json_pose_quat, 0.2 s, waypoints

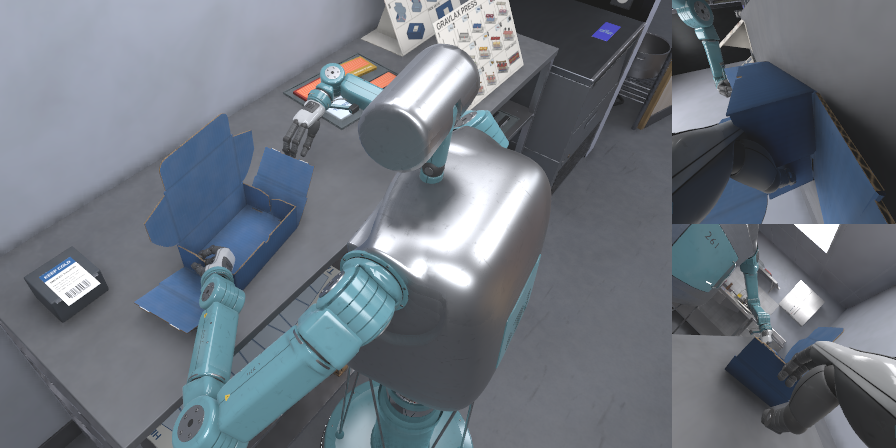R 508 -240 109, 0 53 -85, 0 85 53, 45, tips 15 16 124, 21 77 126, 4 77 125. L 515 146 42, 86 4 -50, -7 100 -4, 0, tips 11 -38 125, 19 -50 125, 4 -52 124. Base. Camera -160 666 1040, 35 -58 -73, -85 -53 2
{"right": {"position": [0.508, -0.240, 0.109], "rotation": [0.002, -0.001, -0.961, -0.276], "gripper": 0.045, "thumb": [0.015, 0.016, 0.124], "index": [0.021, 0.077, 0.126], "middle": [0.004, 0.077, 0.125]}, "left": {"position": [0.515, 0.146, 0.042], "rotation": [0.498, -0.041, 0.866, -0.002], "gripper": 0.000, "thumb": [0.011, -0.038, 0.125], "index": [0.019, -0.050, 0.125], "middle": [0.004, -0.052, 0.124]}, "base": [0.000, 0.000, 0.000]}

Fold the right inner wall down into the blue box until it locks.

{"right": {"position": [0.507, -0.204, 0.111], "rotation": [-0.002, 0.001, -0.959, -0.284], "thumb": [0.015, 0.017, 0.124]}, "left": {"position": [0.515, 0.148, 0.034], "rotation": [0.514, -0.040, 0.857, 0.001], "thumb": [0.017, -0.059, 0.117], "index": [0.019, -0.037, 0.120], "middle": [0.004, -0.048, 0.122]}}
